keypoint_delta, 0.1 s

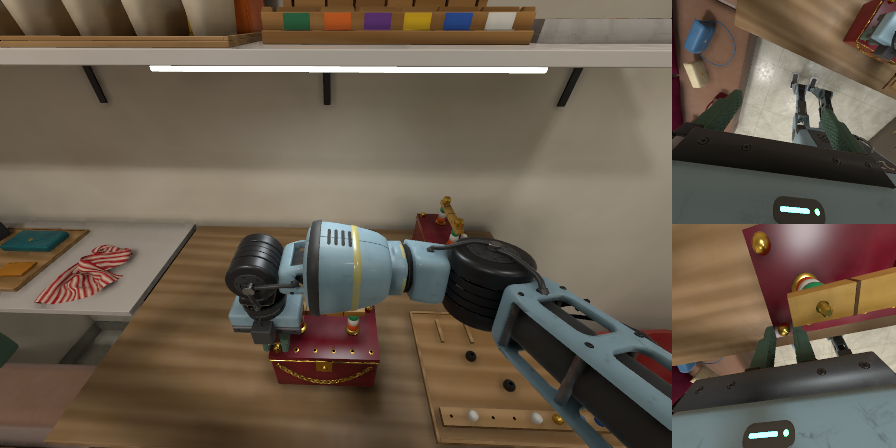R -112 483 263, 0 100 0, 100 0 -3, 24. L -326 203 97, 0 100 0, 99 0 12, 110. Base. Head -7 37. Camera 1408, 0 60 80, 100 0 0

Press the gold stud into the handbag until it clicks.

R500491500 E500500
